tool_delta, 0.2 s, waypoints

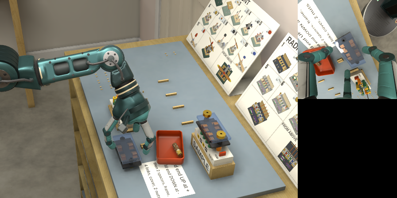R -30 822 895, 0 100 1, -74 -1 67, 88, tips 0 -52 153, 45 26 153, -45 26 153. Base. Camera 1737, 1 61 80, 100 -2 0

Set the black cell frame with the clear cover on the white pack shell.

R501501511500500500501t500500500i500500500m500500500 B500500500
